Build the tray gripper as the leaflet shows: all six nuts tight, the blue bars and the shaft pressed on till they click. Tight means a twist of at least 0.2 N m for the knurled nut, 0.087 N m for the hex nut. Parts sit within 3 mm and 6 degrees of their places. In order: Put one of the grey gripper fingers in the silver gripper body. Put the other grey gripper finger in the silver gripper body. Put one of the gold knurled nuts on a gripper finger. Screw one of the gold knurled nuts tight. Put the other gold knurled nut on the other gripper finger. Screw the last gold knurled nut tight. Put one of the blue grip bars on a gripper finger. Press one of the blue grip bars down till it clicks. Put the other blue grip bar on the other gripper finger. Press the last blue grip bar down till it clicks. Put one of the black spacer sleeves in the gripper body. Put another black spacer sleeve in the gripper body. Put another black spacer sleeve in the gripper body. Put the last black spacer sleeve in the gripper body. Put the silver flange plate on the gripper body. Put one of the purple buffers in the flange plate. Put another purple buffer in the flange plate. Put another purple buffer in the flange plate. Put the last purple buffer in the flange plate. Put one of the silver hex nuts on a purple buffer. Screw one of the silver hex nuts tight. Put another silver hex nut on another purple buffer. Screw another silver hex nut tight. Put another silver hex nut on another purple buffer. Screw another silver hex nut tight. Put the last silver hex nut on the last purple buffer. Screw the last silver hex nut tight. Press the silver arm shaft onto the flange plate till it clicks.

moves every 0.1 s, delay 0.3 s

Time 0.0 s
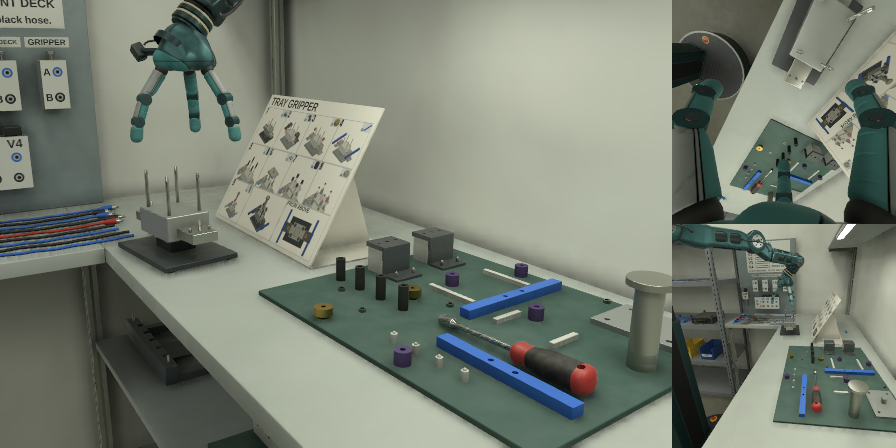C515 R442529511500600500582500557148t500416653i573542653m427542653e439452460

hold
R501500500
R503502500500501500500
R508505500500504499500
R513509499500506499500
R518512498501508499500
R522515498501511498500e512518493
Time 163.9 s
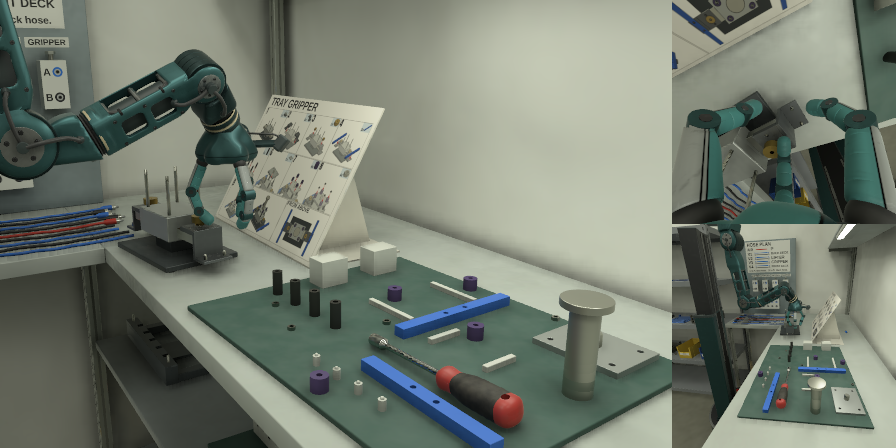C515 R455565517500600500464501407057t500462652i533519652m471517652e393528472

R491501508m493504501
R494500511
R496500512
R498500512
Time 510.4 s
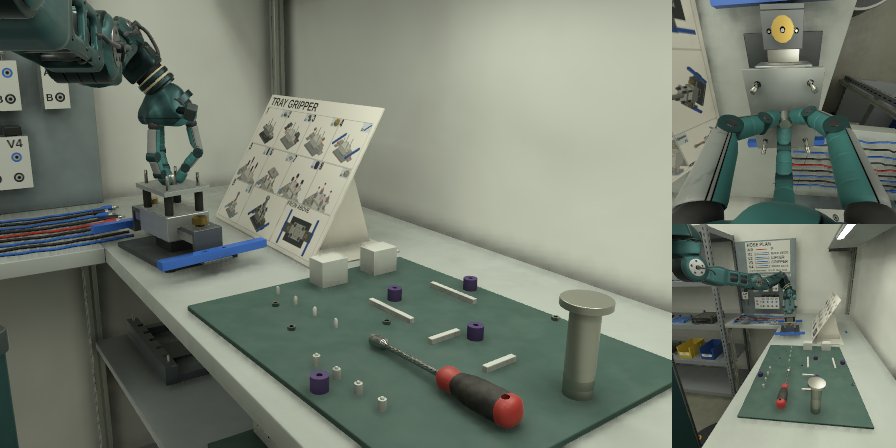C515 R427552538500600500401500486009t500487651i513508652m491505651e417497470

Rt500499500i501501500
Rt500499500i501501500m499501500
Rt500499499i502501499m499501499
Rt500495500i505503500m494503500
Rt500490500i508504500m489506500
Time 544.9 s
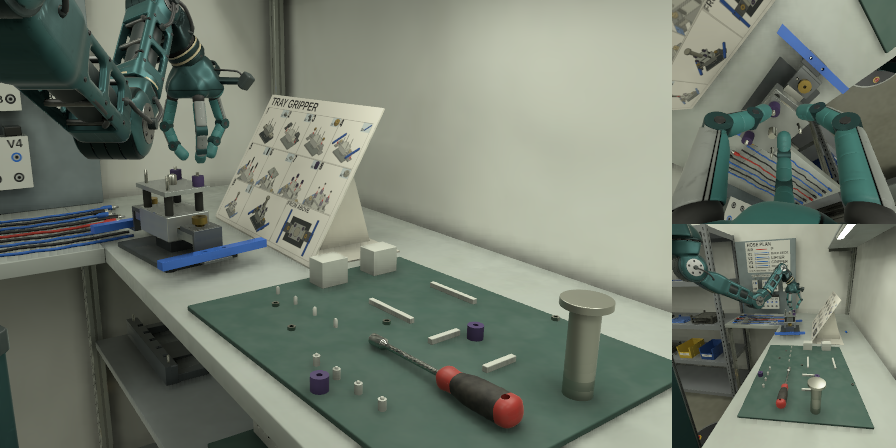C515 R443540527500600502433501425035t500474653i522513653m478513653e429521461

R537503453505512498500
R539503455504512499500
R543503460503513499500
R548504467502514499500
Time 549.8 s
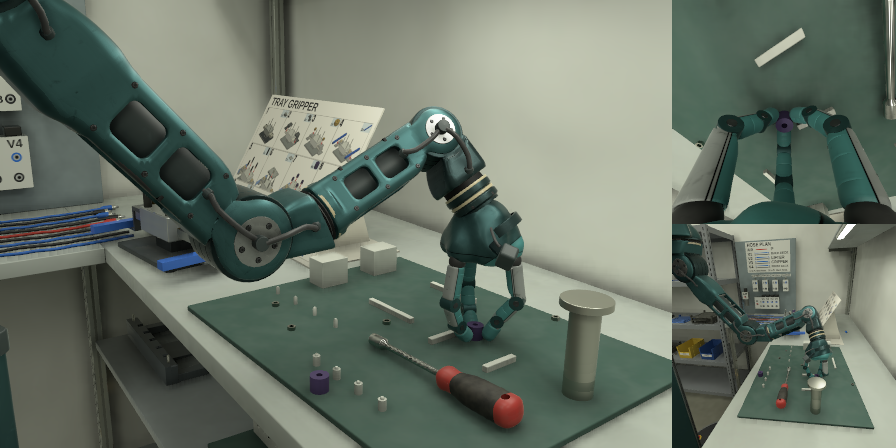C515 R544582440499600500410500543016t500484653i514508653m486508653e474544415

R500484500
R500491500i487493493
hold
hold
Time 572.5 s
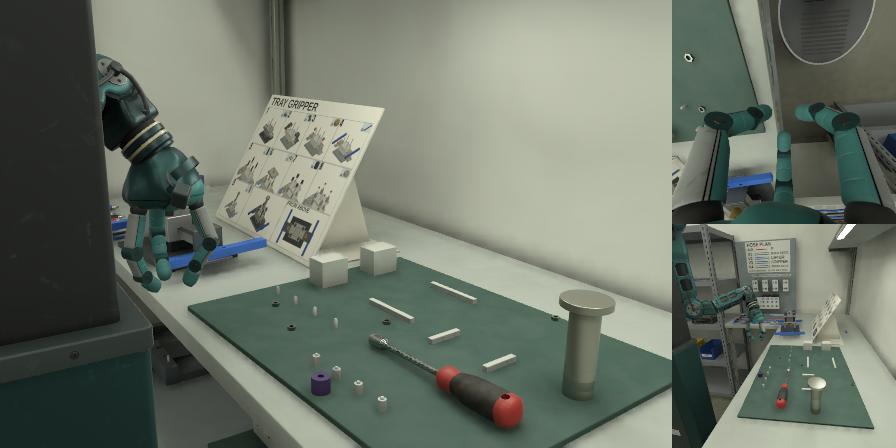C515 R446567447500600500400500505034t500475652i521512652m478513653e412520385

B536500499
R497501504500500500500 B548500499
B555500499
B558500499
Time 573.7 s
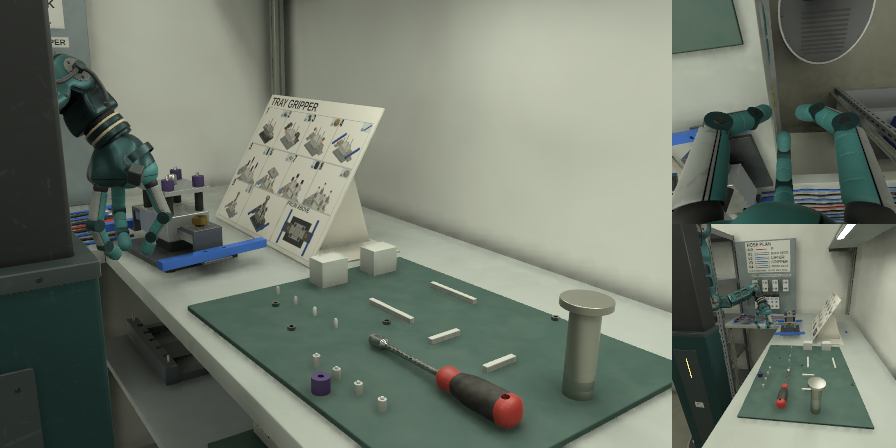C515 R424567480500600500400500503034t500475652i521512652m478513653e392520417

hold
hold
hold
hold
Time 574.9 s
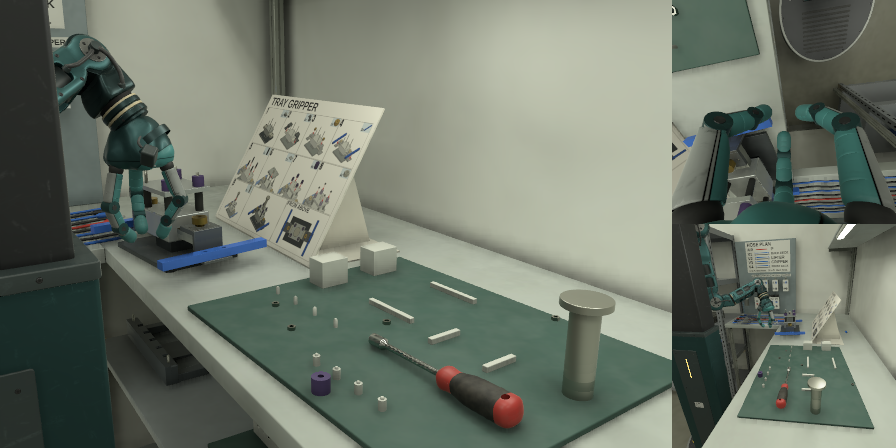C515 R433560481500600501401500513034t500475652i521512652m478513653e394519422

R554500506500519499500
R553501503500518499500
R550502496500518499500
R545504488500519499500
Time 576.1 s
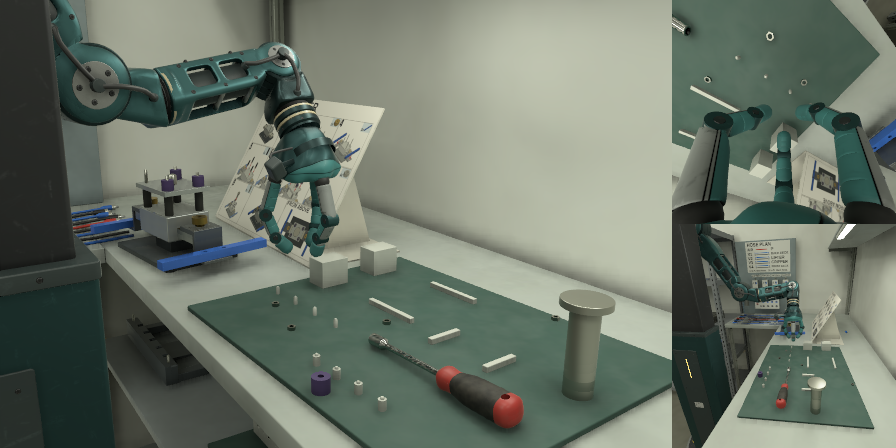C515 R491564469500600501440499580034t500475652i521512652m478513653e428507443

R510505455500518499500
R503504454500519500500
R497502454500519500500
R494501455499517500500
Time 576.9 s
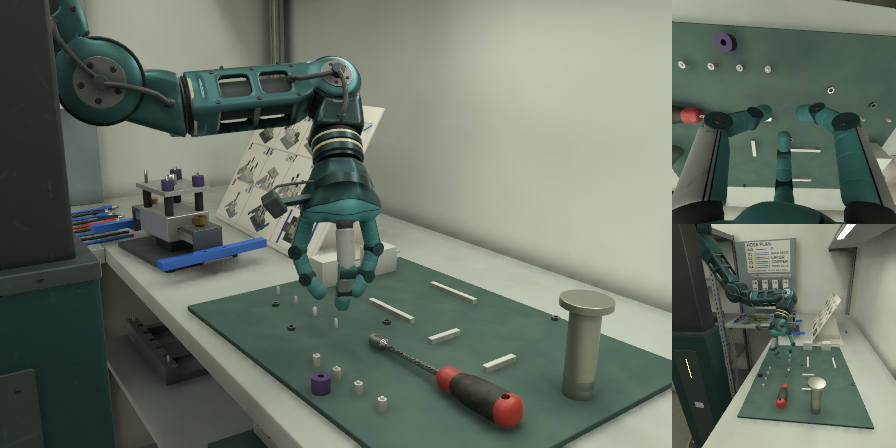C515 R500568432500600500489500599034t500475652i521512652m478513653e436506430

R493501465500513500500
R495501475499509500500
R497500487499505500500
R499500496
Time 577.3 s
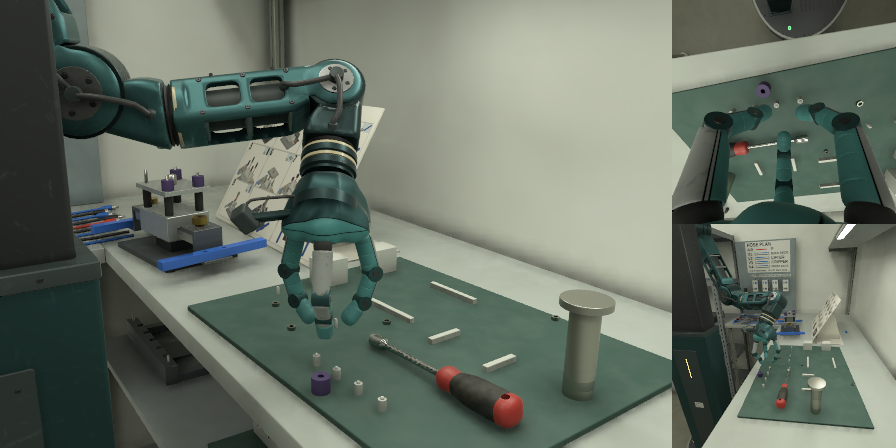C515 R497568414500600501514499599034t500475652i521512652m478513653e434508422

hold
hold
R500509500500502500500
R500519500500505500500
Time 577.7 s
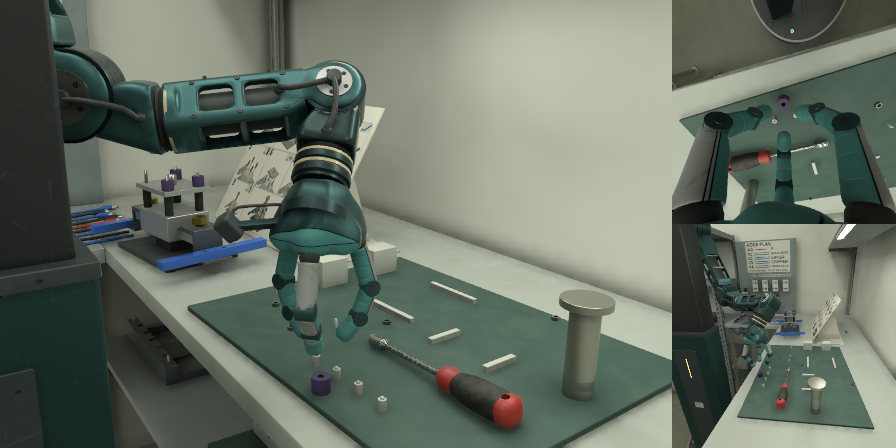C515 R495569407500600500523500597034t500475652i521512652m478513653e433509419

R500526499500505501500
R501527499500504500500
R501522500
R500516501500501500500
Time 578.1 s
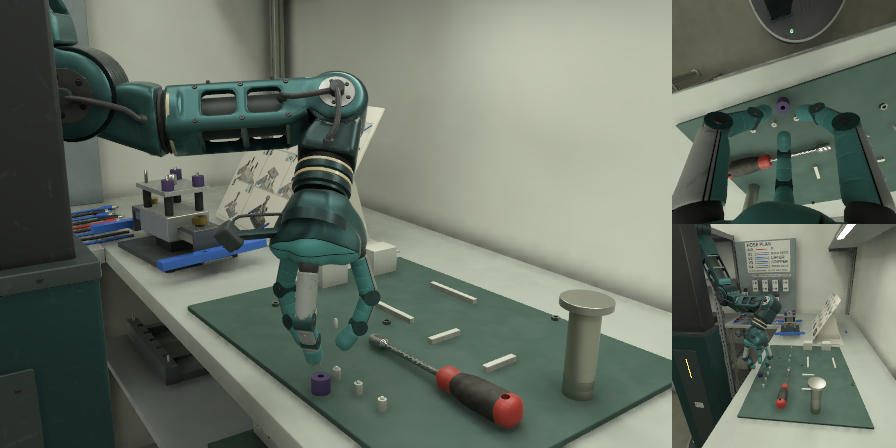C515 R495573408500600500526500597034t500475652i521512652m478513653e434508419

hold
R500502500
hold
hold
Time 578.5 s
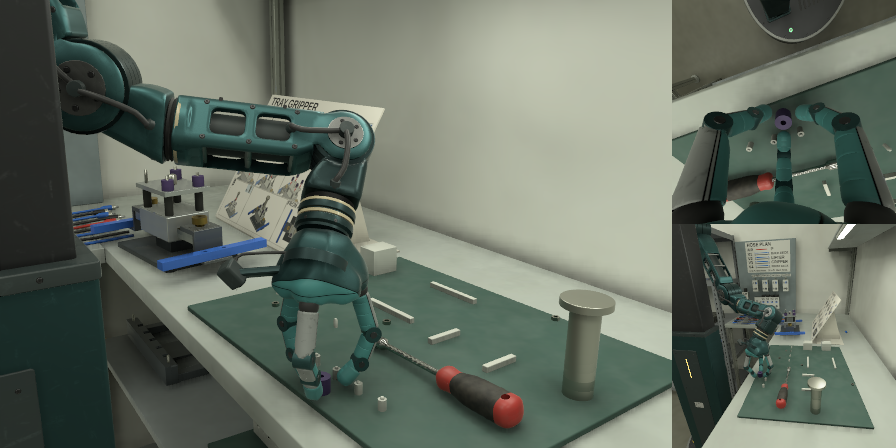C515 R496582407500600500529500596034t500475652i521512652m478513653e437507419

Rt500503500i498499500m503499500
Rt500505500i496498500m505497500
Rt500505500
Rt500505500i496497500m505497500
Rt500505500i496497500m505497500
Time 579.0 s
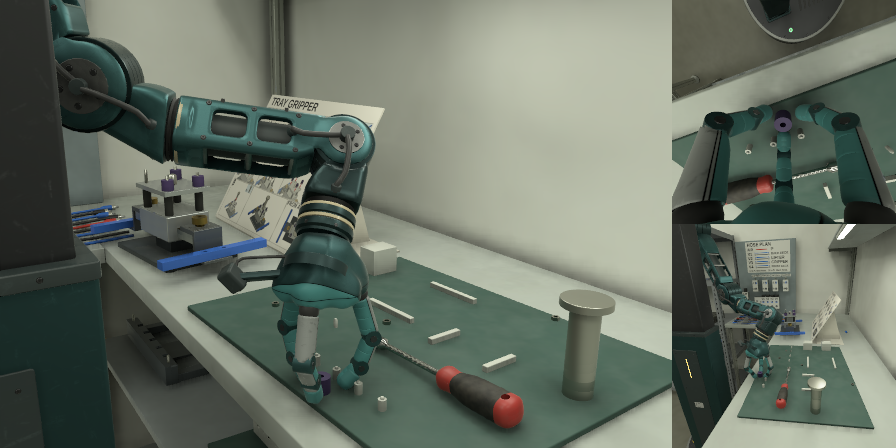C515 R496582408500600500529500596032t500476652i521512652m479512653e438506420

Rt500505500i496497500m505497500
Rt500505500i495497500m505497500
Rt500501499i498499499m502499499
Rt500505497i493496496m507496496
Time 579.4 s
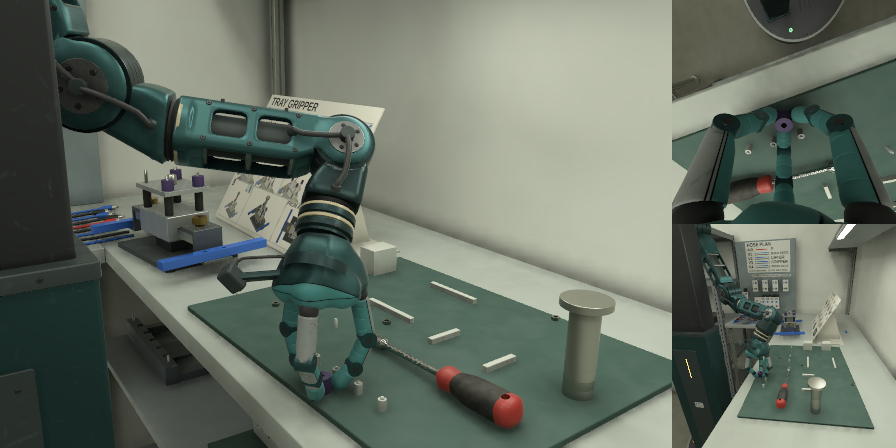C515 R496582407500600500529500596019t500482653i516509653m485509653e438506420

Rt500509495i488493493m512493493
Rt500511495i486492492m514492492
hold
hold
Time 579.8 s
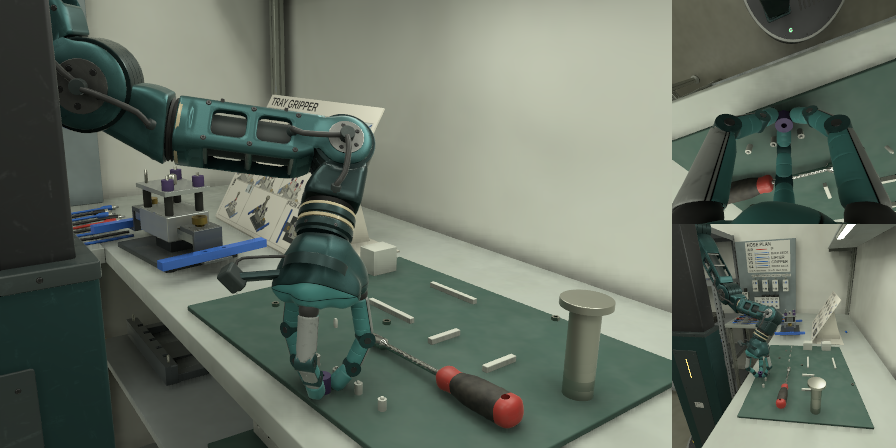C515 R496582408500600500529500596016t500484652i515508652m486508653e438506420

R500492500
R500484501
R501476504500498500500
R502473511500495500500
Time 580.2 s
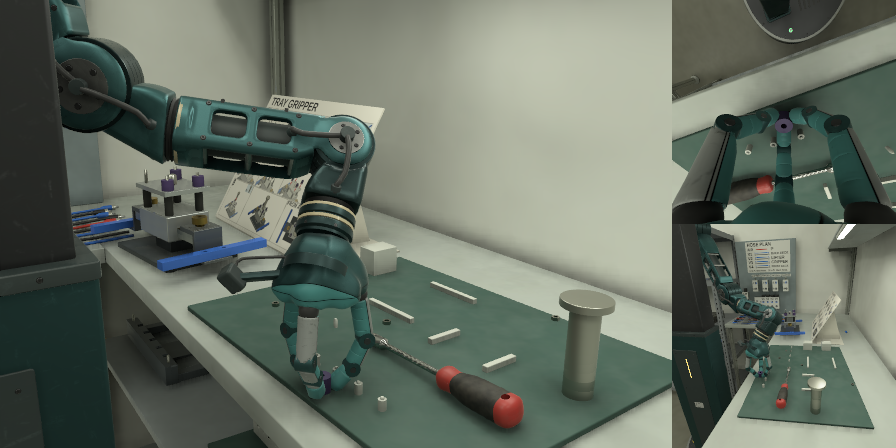C515 R495582408499600500529500596015t500484652i514508652m487508652e438506420

R505478525500490500500
R508486538500485500500
R511490546500481500500
R511491547500481500500
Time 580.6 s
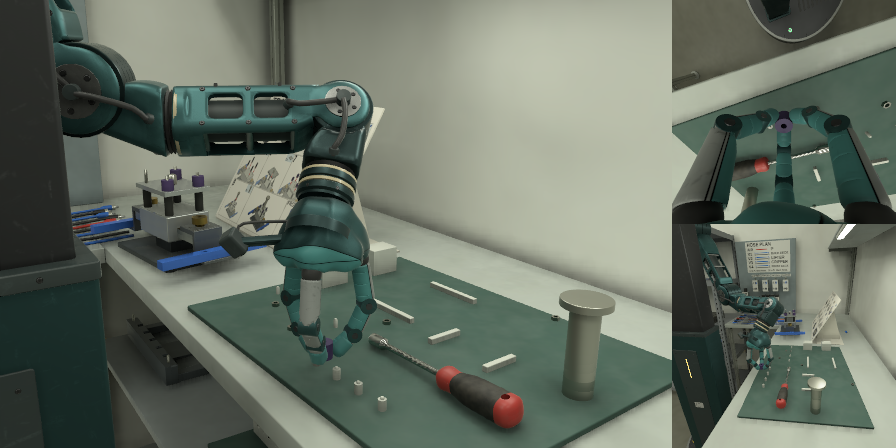C515 R496572411500600500525500597015t500484652i514508652m487508652e436508420

R510491547500481500500
R509490546501481500500
R504489545501481500500
R500487544501481500500
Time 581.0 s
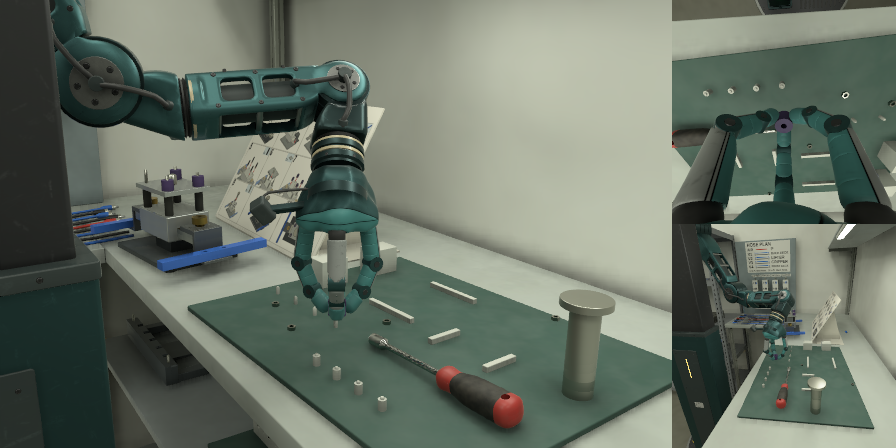C515 R501568429500600499499501600015t500484652i514508652m487508652e437506428

R494485543500481500500
R489482542500481500500
R483480540501481500500
R478479539501481500500
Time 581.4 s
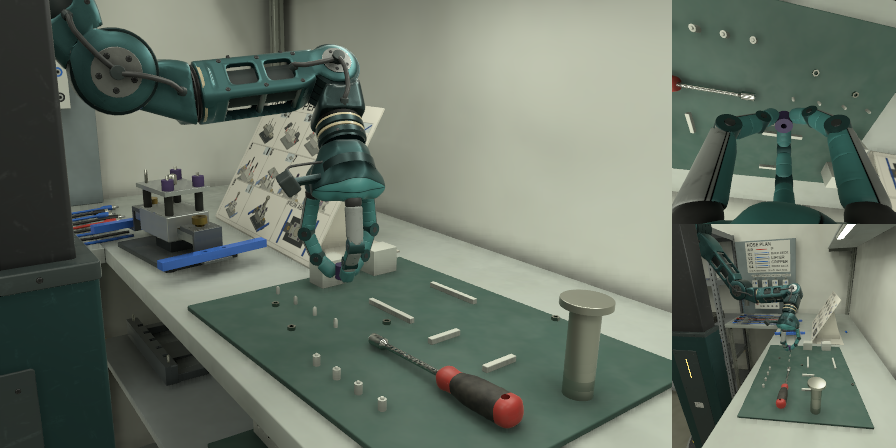C515 R502563448500600500472500596015t500484652i514508652m487508652e438504436

R475478539500481500500
R473478539500481500500
R473479539501481500500
R472482538501481501500
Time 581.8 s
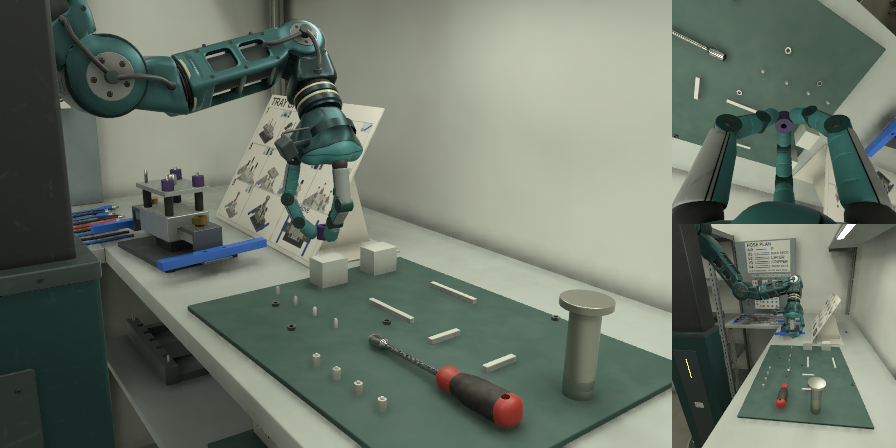C515 R495555465500600500447500585015t500484652i514508652m487508652e432505442

R472485537500481501500
R472488536500481500500
R471491536500482500500
R469494535500482501500
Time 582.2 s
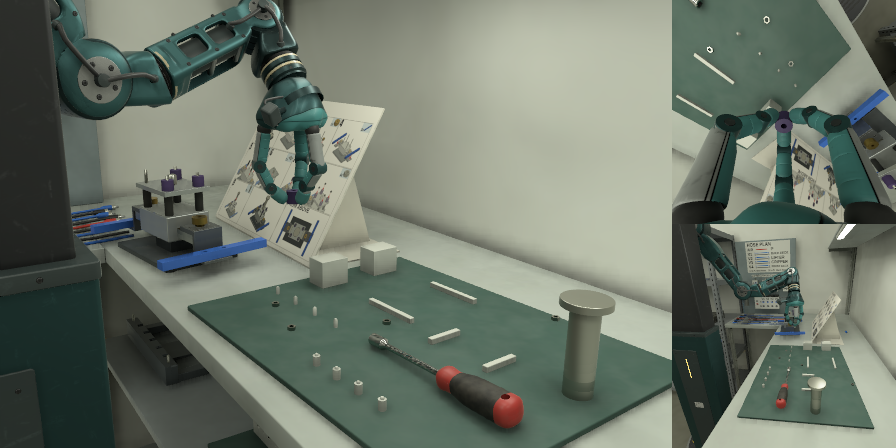C515 R483547481500600500426500567015t500484652i514508652m487508652e425506447

R468495535501481501500
R468497534501481500500
R468498533501481500500
R467498534500481500500
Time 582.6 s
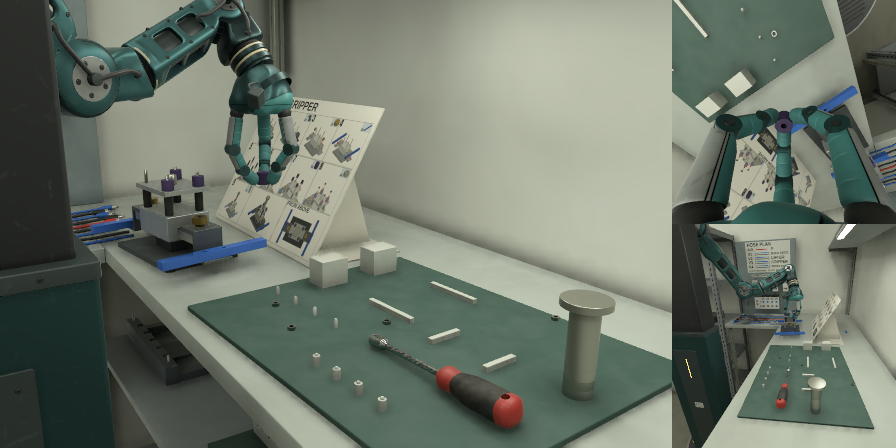C515 R471543496500600499411500545015t500484652i514508652m487508652e420506453

R466498533500481500500
R464498532500481501500
R463498530501481501500
R462497529501482500500
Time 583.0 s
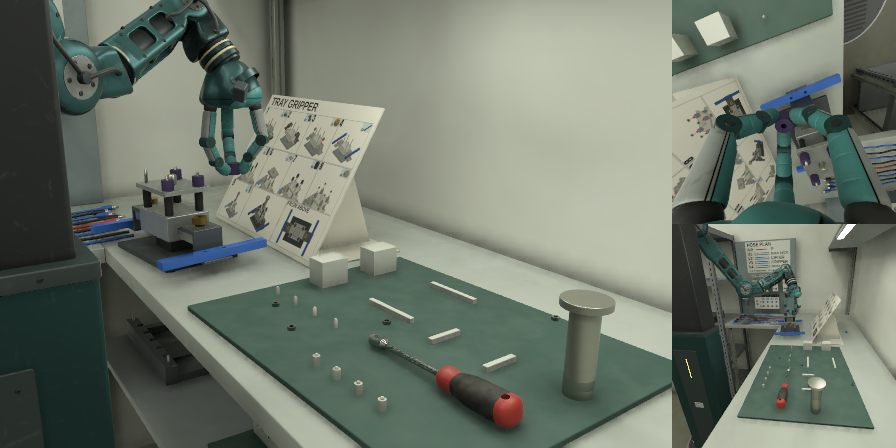C515 R458542510500600499402500518015t500484652i514508652m487508652e413506457

R462496528501482500500
R462496526500483500500
R463497525500483501500
R462498525500483501500i488493493m513491492
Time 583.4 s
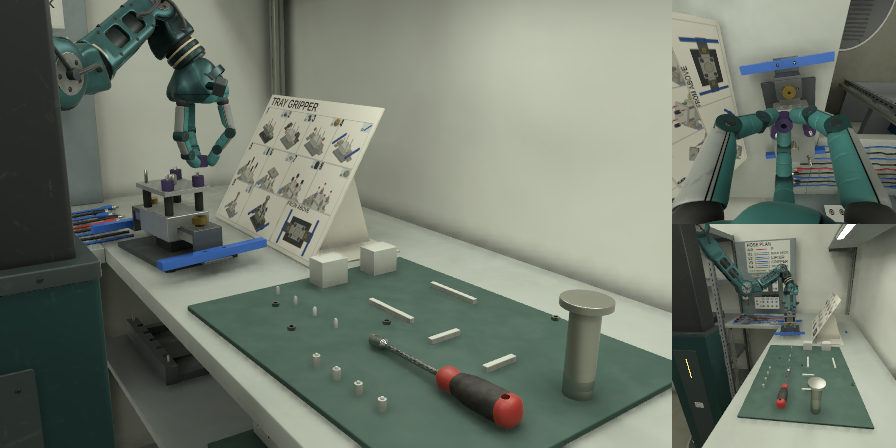C515 R442541523500600500400500492015t500484652i514508652m487508652e407505461

R463497526501483500500
R464496524501484500500
R470497519501487501500
R479498514500491501500
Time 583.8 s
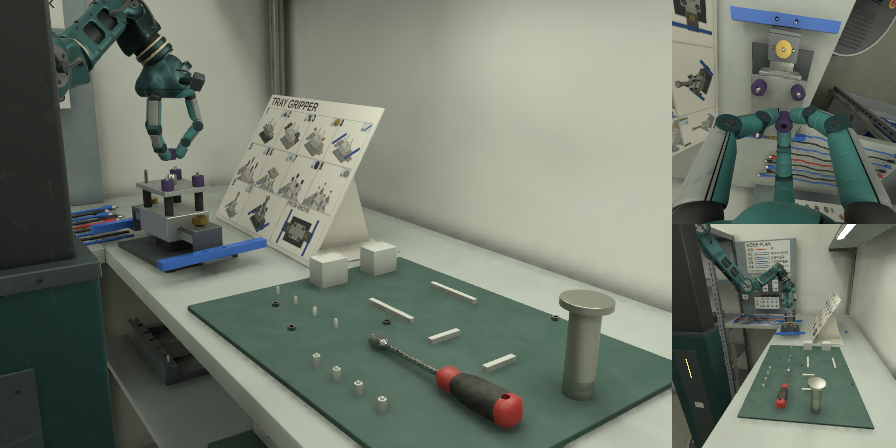C515 R427540534500600499405500467015t500484652i514508652m487508652e401503466

R489499507500495500500
hold
hold
R501500500m513491492
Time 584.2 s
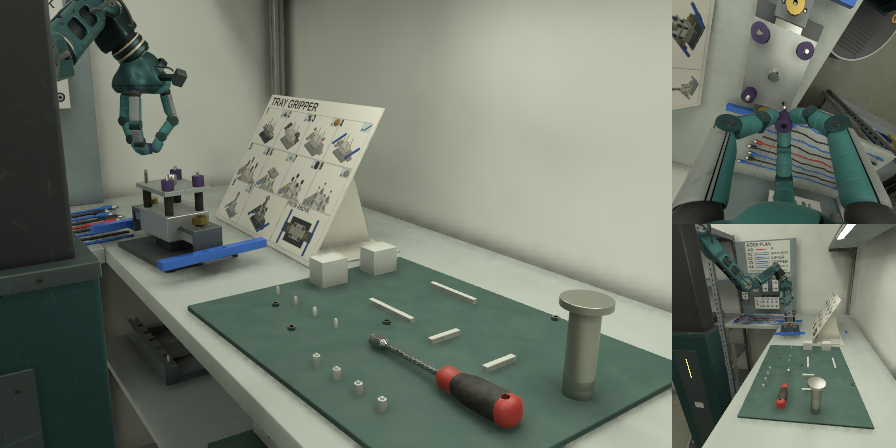C515 R416539541500600499412500452015t500484652i514508652m487508652e396501470

R501501500m513491492
R500508500m513491492
R500514499m513491492
R500516499m513491492
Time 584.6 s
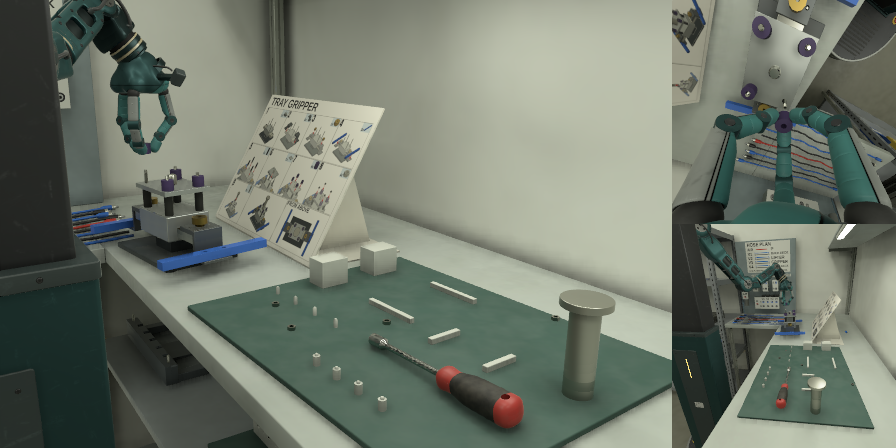C515 R415539541500600500413500451015t500484652i514508652m487508652e396500470

R500514499m513491492
R500511499m513491492
R500508500501500500500m513491492
R500504500m513491492
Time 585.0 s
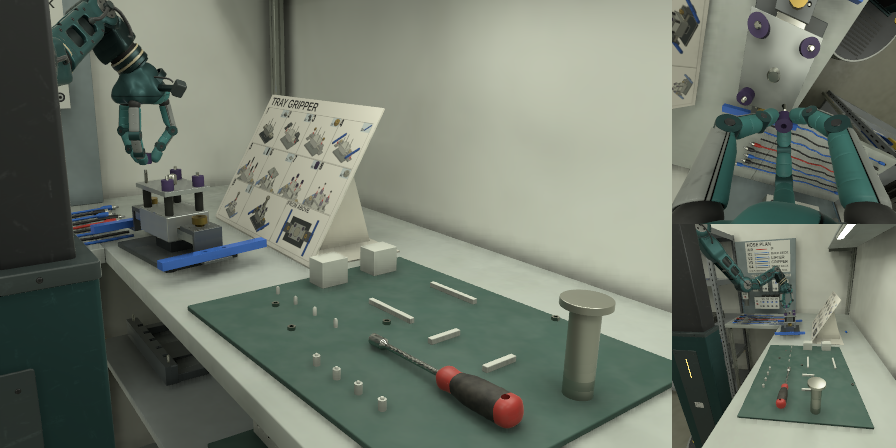C515 R416544541500600500413500451015t500484652i514508652m487508652e396501469

Ri488493494m513491493
Rm512491492
Rm512491492
R500501500m513491492
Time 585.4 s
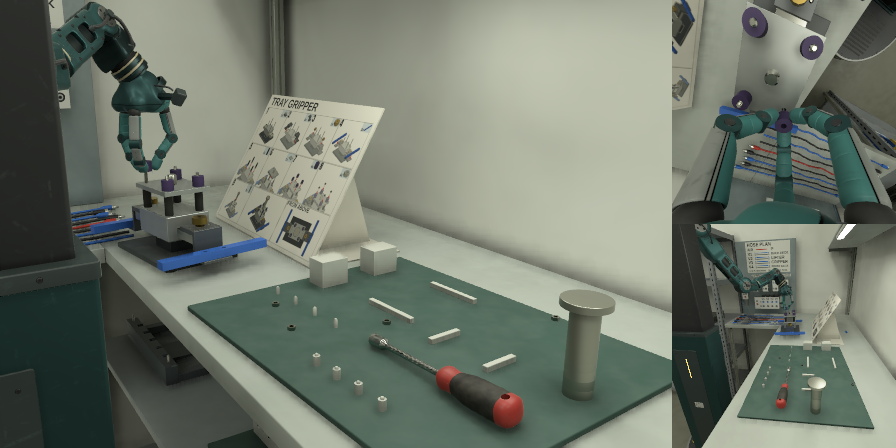C515 R415547541500600501413500451015t500484652i514508652m487508652e396502468

R500507500m512491492
R500513500m512491493
R500513500m512491493
R500510500m512491493
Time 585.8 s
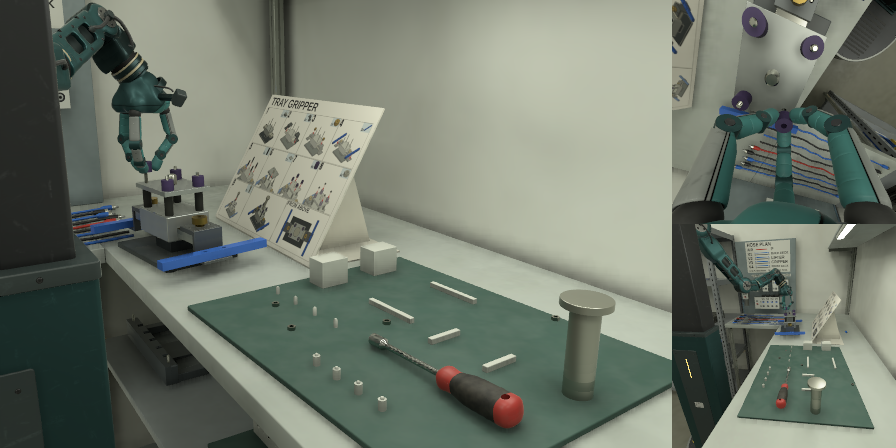C515 R415547541500600501413500451015t500484652i514508652m487508652e396502467

Rm512491493
R500502500m513491492
Rm512491492
Rm512491492
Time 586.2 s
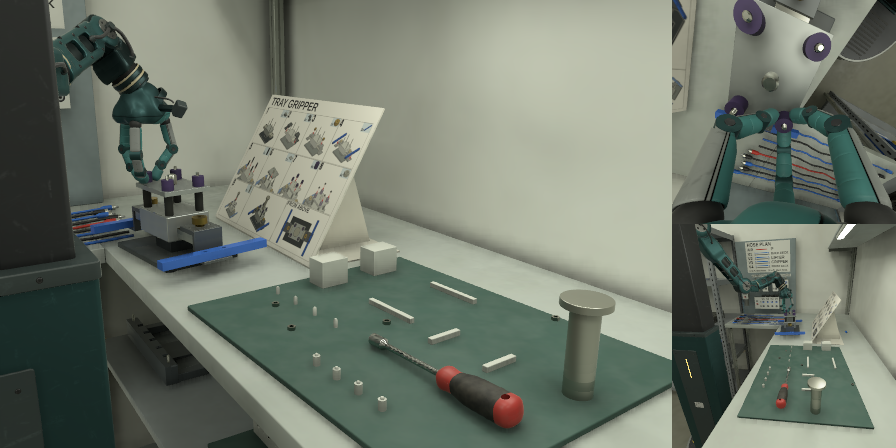C515 R415552541500600500413500451015t500484652i514508652m487508652e396503467

Rt500508497i491494496m509493495
Rt500503499i497498499m503498499
Rt500499500i501500500m499500500
Rt500499500i501501500
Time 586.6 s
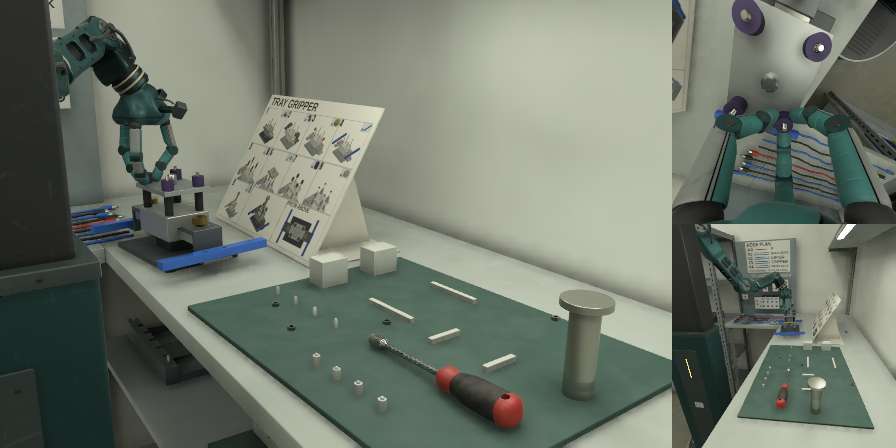C515 R415552541500600501413500451015t500484652i514508652m487508652e396503467

Rt500498500i502501500m499501500
Rt500498500i502501500m498501500
Rt500494500i505503500m495503500
Rt500492500i507504500m494504500
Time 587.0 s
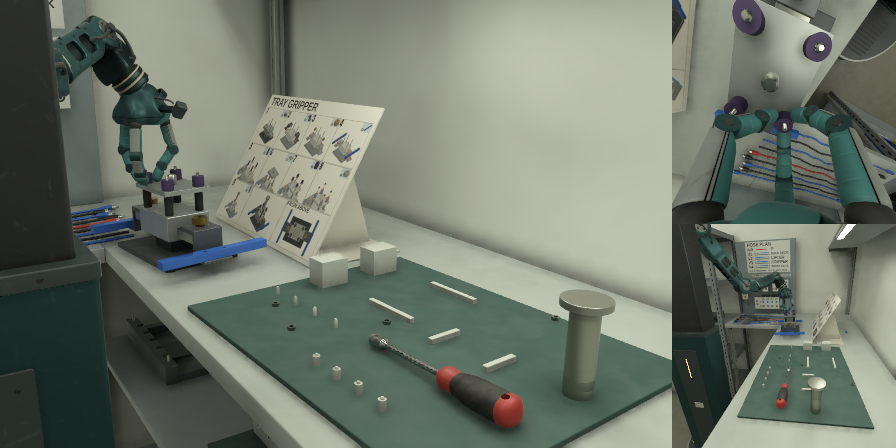C515 R415552541500600501413500451019t500483652i516509652m485509652e396503467

Rt500493500
Ri503502500
Rt500499500
hold
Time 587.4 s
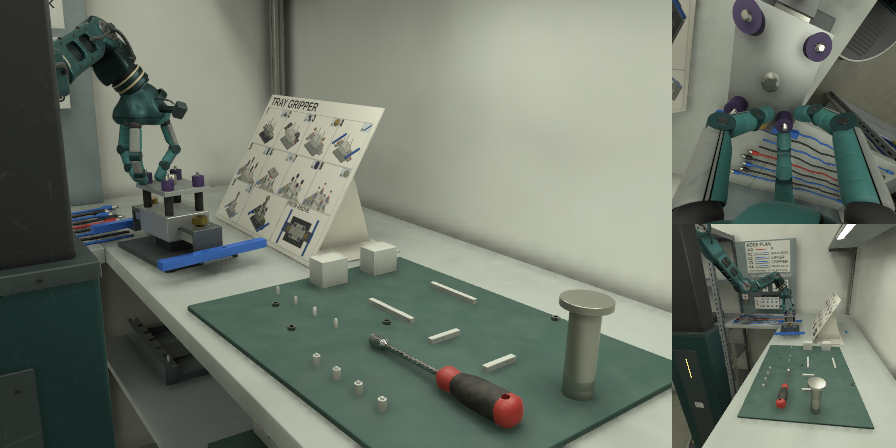C515 R415552541500600501413500451030t500476652i520512652m480511652e396503467

hold
R500494500i501500501
R500486500
R500477500
R500473500i499500500
R500475500
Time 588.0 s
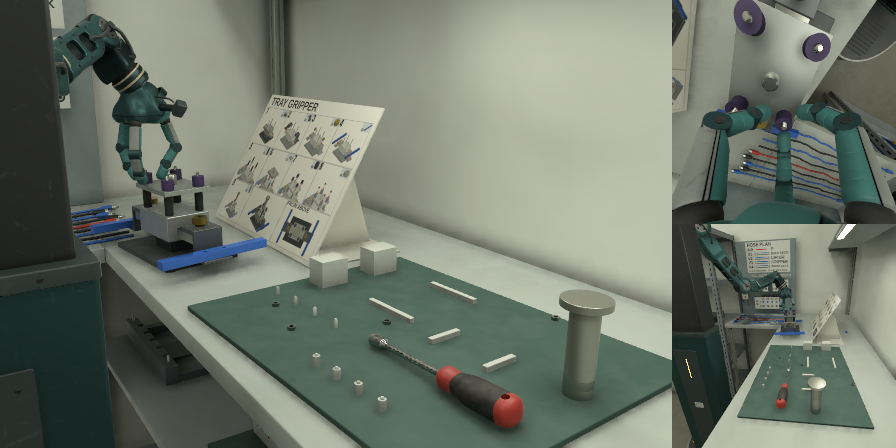C515 R415551541500600501413500451035t500474652i522513653m478513652e396503467

R500481500
R500490500
R500496500
hold
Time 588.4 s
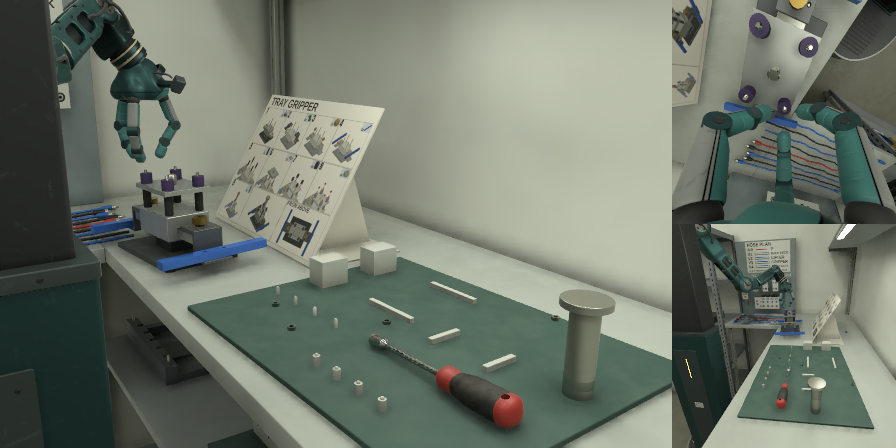C515 R415541541500600501413500451035t500474652i522513653m478513652e396502468

hold
Rt500501500
Rt500510501i499499502m501499502
Rt500527500i499500506m500500506
Rt500546491i495497508m505497508
Rt500547485i497498507m503498507
